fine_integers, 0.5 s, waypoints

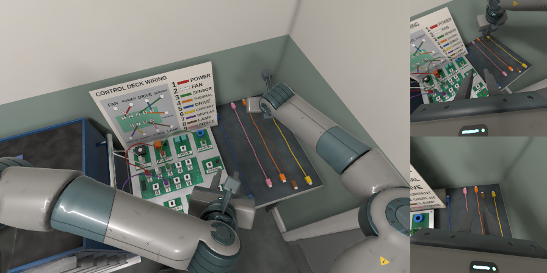R 821 -415 142, 54 -2 -84, -3 -100 0, 27. L 519 -265 257, 69 -18 -70, -25 -97 0, 34. Base. Camera 335 -225 805, 49 2 -87, -4 -100 -5
82081,-41469,14240,30072,-430,8739,2669,51939,-26516,25723,27861,-3571,11724,3371,0,0,0

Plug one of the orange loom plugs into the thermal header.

91794,-41066,7843,29348,3712,13292,2669,52545,-27134,25922,27666,-3831,11796,3671,-14,15,3
